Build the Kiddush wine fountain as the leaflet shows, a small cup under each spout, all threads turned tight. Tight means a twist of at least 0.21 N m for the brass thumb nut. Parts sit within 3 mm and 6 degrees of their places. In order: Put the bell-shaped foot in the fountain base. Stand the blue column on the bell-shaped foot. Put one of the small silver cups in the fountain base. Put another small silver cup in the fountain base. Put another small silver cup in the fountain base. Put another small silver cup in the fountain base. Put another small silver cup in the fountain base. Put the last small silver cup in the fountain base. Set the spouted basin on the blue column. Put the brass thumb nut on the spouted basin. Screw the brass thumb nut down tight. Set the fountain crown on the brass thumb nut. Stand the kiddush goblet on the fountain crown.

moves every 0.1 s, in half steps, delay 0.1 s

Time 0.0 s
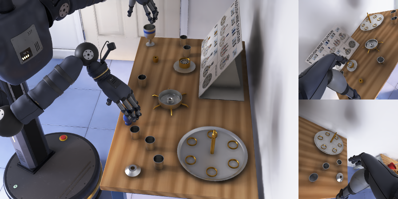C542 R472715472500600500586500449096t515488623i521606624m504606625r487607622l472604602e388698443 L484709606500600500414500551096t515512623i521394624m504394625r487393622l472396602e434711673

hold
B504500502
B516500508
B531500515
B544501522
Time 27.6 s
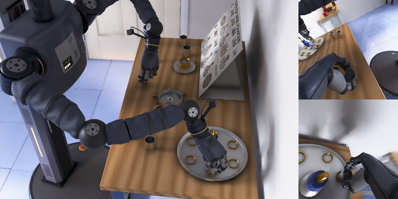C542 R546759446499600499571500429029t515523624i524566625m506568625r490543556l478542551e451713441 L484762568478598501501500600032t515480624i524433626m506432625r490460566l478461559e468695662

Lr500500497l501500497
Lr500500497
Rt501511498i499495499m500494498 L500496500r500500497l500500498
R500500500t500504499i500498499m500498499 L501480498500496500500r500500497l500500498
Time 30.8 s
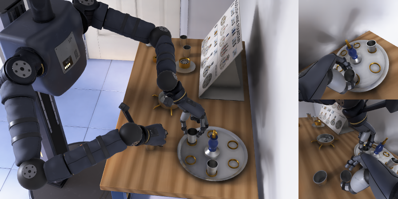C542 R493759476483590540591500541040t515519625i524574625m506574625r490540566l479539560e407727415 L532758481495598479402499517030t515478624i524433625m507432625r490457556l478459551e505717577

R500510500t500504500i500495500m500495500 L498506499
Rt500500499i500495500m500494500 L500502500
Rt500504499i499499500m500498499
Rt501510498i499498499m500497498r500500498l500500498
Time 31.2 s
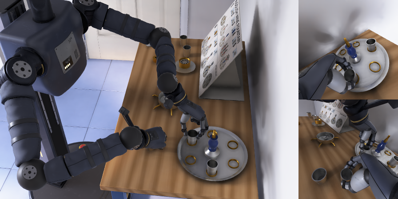C542 R493762476483590540591499541033t515521625i524569626m506569626r490540566l479539560e406728415 L532760481495598479402499518030t515478624i524433625m507432625r490457556l478459551e504718577

Rt501517497i499496499m500496498r500500497
Ri499494498m500494498r500500497l501500497
Ri499493498m499493498r500500497
Rr500500497l501501497
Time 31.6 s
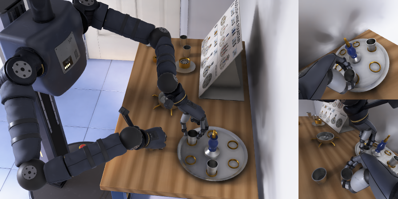C542 R493762476483590540591499541030t515524624i524569625m507569625r490540563l479539557e406728415 L532760481495598479402499518030t515478624i524433625m507432625r490457556l478459551e504718577

Rm500492498r500500497
Rr500500497l500500498
R500498500r500501497l500500498 Lt502489498i499506499m499504499
R500486500 L500502500t501496500i500502500m500502500
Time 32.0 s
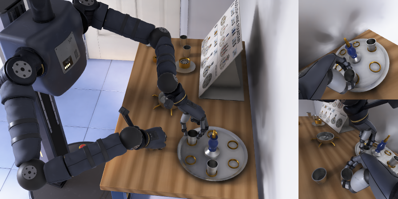C542 R493762476483590540591499541030t515524624i524569625m506569625r490540560l479540554e406728415 L532760481495598479402499518030t515478624i524433625m507432625r490457556l478459551e504718577

R502474501500502500500 Lt500501500i500499500m500499500
R503460500500506500500r499501498l500501498 Lt499502500i500498500m500498500
R507450497500512500500 L499498502t500503500i500497500m500496500
R516438495500516500500e508472489 L499480502t500504500i500496500m500496500
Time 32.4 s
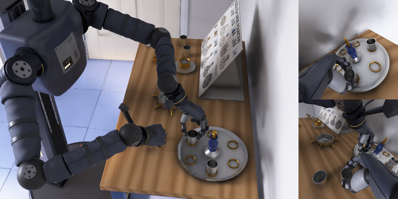C542 R493757476483590540592499539030t515524624i524569625m507569625r490541557l479540552e407726415 L532760481495598479402499518034t515480625i524431626m507431625r490457556l478459551e504718577

R526432492500520500500t500514497r500502499l500501499 L500460507500498500500t500506500i500491500m500492500r500502504l500501502
R535430489500522500500 L500452530502496501500t500504500m500493500r500501503l500502505
R545434486500524500500 L500454557502492501500r500502507l500501504
R553440484500526500500 L501462590503488500500e512482573
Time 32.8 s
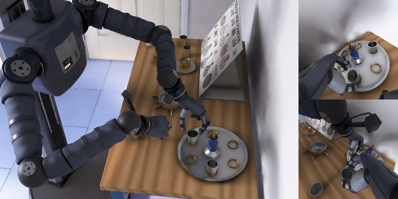C542 R498744474489590542597499526030t515524624i524569625m507569625r490543556l478542551e410720413 L532754484495598479401499516047t515485625i524423626m507423625r490459559l478460554e505715579

R559446483499528502500 L503470616504486501500r500500504l501500502e509480593
R565452483500530500500 L503480628506486502500i499500500r500500502
R567456482500530500500 L502484633506484502500r500500502l500500502
R570462479500530500500 L500490633506482502500l500500502
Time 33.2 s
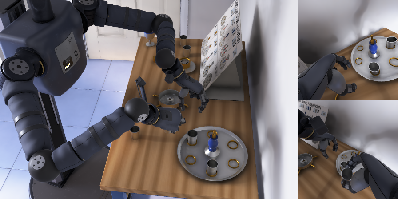C542 R511732470497590544600500506030t515524624i524569625m507569625r490543556l478542550e419716415 L533747506497598481400498507049t515486625i524421626m507421625r490459564l479460557e507712597

R571468477500530500500 L501492632506480502500r500500501e477486607
R574474477498530499500 L502496633506480502500e470482606
R576480476498532499500 L501498634506480502500e461480605
R576486476500532500500 L501500634506480502500l501501501e452480604
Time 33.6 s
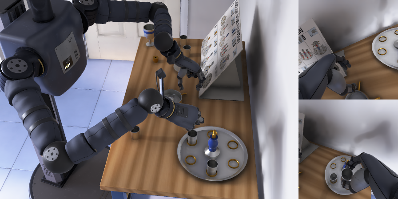C542 R527725465507590543599500484030t515524624i524569625m507569625r490543556l478542550e430711419 L533745534499599485400498493050t515486625i523421626m507421625r490460566l478460559e502710620

R576492476500530500500 L502500633506480502500e446474599
R576500476498530499500 L502502633506480502500
R578510478498530499500 L501504632506480502500
R575520478498530499500 L501504632506480502500
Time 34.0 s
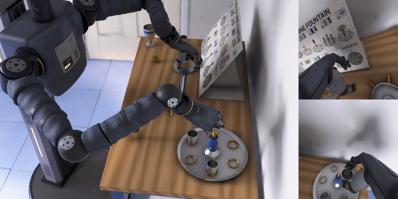C542 R544723460516590541593501462030t515524624i524569625m507569625r490543556l478542550e440707427 L534745563500599488403497478050t515486625i523421626m507421625r490460566l479461560e490704642

R571530480498528499500 L501506632506480502500
R563542481498526499500 L501508632507480500500
R553554484500526500500 L504508631507480500500
R539566487500524500500e520510534 L504510631506480502500
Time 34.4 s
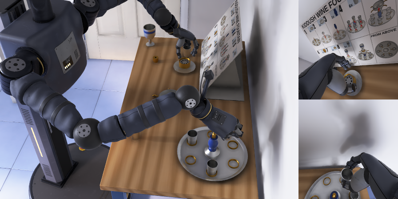C542 R557727456523590537584501446030t515524624i524569625m507569625r490543556l478542550e450706437 L534746588500600492406497465050t515486625i523421626m507421625r490460566l479461560e473696659

R529574491498522499500 L501512632506482502500
R516576495498518499500 L501514632506482502500
R507574500501514498500 L500516629504484501500
R501564498 L502520620504486501500e445468517
